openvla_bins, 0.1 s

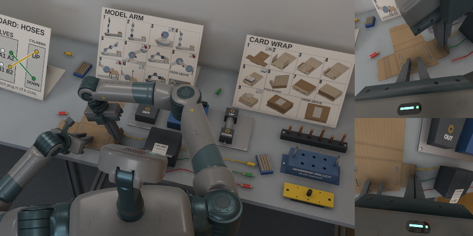R -224 75 1827, 29 68 68, 93 -2 -38, 2. L -343 75 1832, 31 -5 95, 88 38 -27, 22. Base. Camera 1488, 4 -64 -77

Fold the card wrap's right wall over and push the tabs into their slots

128 127 127 126 133 124 0 128 128 128 128 128 128 44 128 128 128
